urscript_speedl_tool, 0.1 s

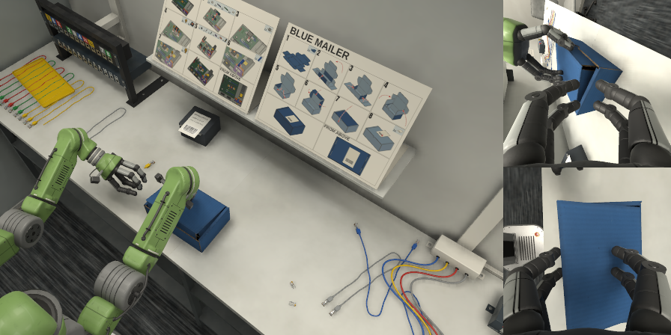R -249 1206 730, -24 94 25, 60 -6 80, 75, tips 19 -46 147, 18 45 146, -18 47 146, -18 -45 147. L -378 1198 804, 77 54 -33, -58 82 0, 22, tips 19 19 145, 18 -19 145, -18 -18 144, -18 18 145. Base. Camera 2168, 0 81 59, 100 0 0

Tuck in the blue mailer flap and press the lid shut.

speedl(in_tool([-0.006, 0.024, 0.025, 0.25, 0.02, 0.09]), a=5) # right
rq_move(107) # right
set_thumb([0.000, 0.000, 0.000]) # right
set_index([0.000, 0.000, 0.000]) # right
set_middle([0.000, 0.000, 0.000]) # right
set_ring([0.000, 0.000, 0.000]) # right
speedl(in_tool([0.008, -0.001, -0.084, 0.00, 0.00, 0.00]), a=5) # left
rq_move(191) # left
set_thumb([0.000, 0.016, 0.003]) # left
set_index([0.000, -0.011, 0.001]) # left
set_middle([0.000, -0.015, 0.002]) # left
set_ring([0.000, 0.000, 0.000]) # left
set_base([0.000, 0.000, 0.00])
